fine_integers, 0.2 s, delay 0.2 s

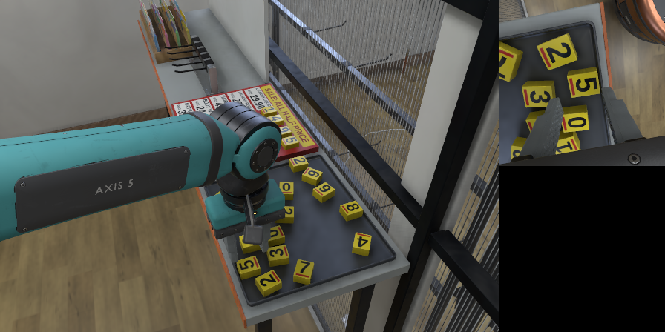R 419 334 51, -1 0 -100, -93 -37 0, 43. Camera 449 -105 606, -3 76 -65, 100 1 -4
41943,33432,5132,-26012,17613,125,4302

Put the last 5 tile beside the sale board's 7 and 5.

41835,32329,4631,-25404,18525,-2,4302
